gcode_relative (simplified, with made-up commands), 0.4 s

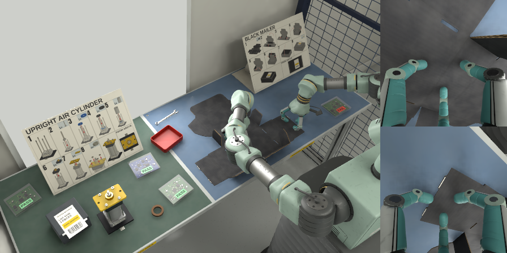R 548 -248 10, -1 14 -99, -6 99 14, 44, tips 0 -30 132, 26 15 132, -26 15 133. L 614 36 18, 0 -1 -100, 45 89 -1, 74, tips 0 45 147, 40 -22 147, -39 -22 147. Base. Camera -206 805 1318, 56 -35 -75, -52 -86 2

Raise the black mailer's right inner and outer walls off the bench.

T1 G91 G1 X-0.6 Y8.9 Z1.0 A-0.2 B-0.2 C-0.1 S44.0
T2 G91 G1 X0.0 Y0.0 Z0.0 A0.0 B0.0 C0.0 S74.8
T2 M100 (thumb) 0.0 -0.4 0.9
